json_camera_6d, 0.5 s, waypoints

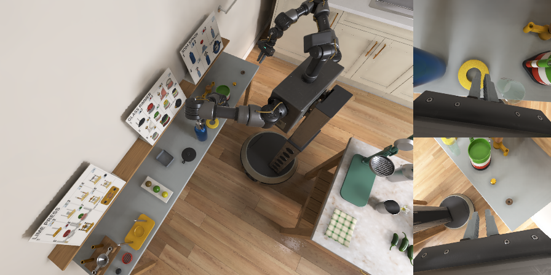R 378 -549 1509, -30 56 77, -52 -77 36, 15. L 47 -160 1539, -24 14 96, 60 -76 26, 8. Base. Camera 2250, -7 -38 -92
{"right": {"position": [0.378, -0.549, 1.509], "rotation": [-0.798, 0.296, -0.525, -0.524, -0.771, 0.363], "gripper": 0.015}, "left": {"position": [0.047, -0.160, 1.539], "rotation": [-0.764, -0.639, -0.092, 0.601, -0.756, 0.260], "gripper": 0.008}, "base": [0.000, 0.000, 0.000]}

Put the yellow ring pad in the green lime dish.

{"right": {"position": [0.379, -0.550, 1.509], "rotation": [-0.798, 0.296, -0.525, -0.524, -0.771, 0.363], "gripper": 0.016}, "left": {"position": [0.038, -0.143, 1.538], "rotation": [-0.728, -0.684, -0.050, 0.656, -0.716, 0.238], "gripper": 0.008}, "base": [0.000, 0.000, 0.001]}
